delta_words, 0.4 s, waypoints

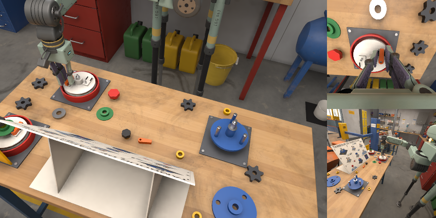R -304 610 614, 0 100 -1, -97 1 25, 19. Camera 680, 4 78 63, 100 -5 0

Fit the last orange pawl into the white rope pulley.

R right 2 up 23 near 1 tipnear 1 ccw 1 tipleft 1 open 1
